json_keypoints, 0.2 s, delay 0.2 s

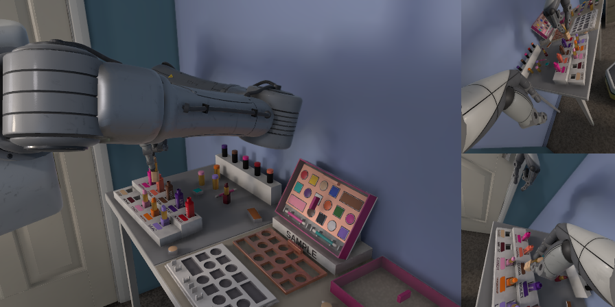R 474 182 162, 0 -2 -100, 72 69 -2, 1, tips 16 37 134, 18 59 135, 7 49 68, -11 47 60. L 524 501 161, 0 0 -100, -56 83 0, 14, tips 15 -29 135, 17 -73 135, 7 -47 80, -11 -43 71. Camera -79 -683 614, 64 66 -39, 71 -71 -3
{"right": {"points": [474.6, 184.2, 281.7, 466.4, 174.3, 162.0, 481.6, 189.0, 161.6], "thumb": [16.3, 36.6, 133.6], "index": [18.4, 59.5, 135.2], "middle": [7.0, 48.5, 67.6], "ring": [-11.0, 46.5, 60.4]}, "left": {"points": [524.6, 501.0, 281.0, 514.7, 515.7, 161.1, 533.8, 487.1, 160.9], "thumb": [15.0, -29.0, 134.7], "index": [16.5, -72.6, 135.4], "middle": [6.7, -46.6, 79.9], "ring": [-11.0, -43.4, 70.9]}}

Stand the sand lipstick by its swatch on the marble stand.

{"right": {"points": [478.7, 298.6, 247.8, 473.3, 289.6, 127.8, 483.4, 306.9, 127.8], "thumb": [17.5, 51.7, 128.5], "index": [20.4, 44.5, 129.3], "middle": [7.0, 48.5, 67.9], "ring": [-11.0, 45.9, 60.5]}, "left": {"points": [524.6, 501.1, 281.2, 514.7, 515.7, 161.2, 533.9, 487.1, 161.1], "thumb": [14.7, -29.1, 134.7], "index": [15.6, -73.0, 134.8], "middle": [7.1, -46.7, 80.1], "ring": [-11.0, -43.4, 71.0]}}
